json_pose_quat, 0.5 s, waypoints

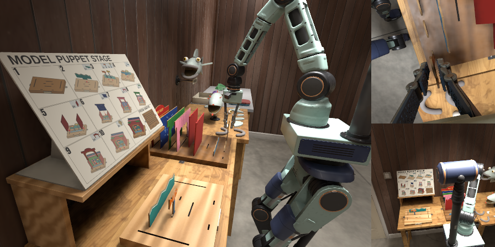R 339 -177 102, 2 -1 -100, 100 0 2, 20. Base. Camera 302 857 448, 25 -91 -33, -96 -27 3
{"arm": {"position": [0.339, -0.177, 0.102], "rotation": [0.010, 0.708, 0.706, 0.006], "gripper": 0.020}, "base": [0.000, 0.000, 0.000]}

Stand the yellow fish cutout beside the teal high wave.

{"arm": {"position": [0.339, -0.177, 0.099], "gripper": 0.000}}
